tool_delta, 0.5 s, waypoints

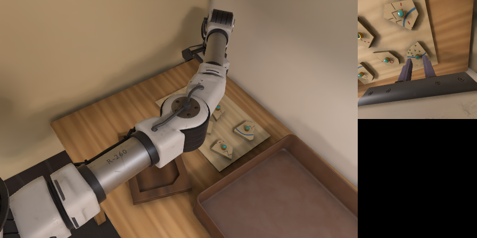R 157 672 699, 0 100 1, -53 -1 85, 28. Base. Camera 1530, 8 78 62, 99 -10 0

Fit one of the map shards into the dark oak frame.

R500501523
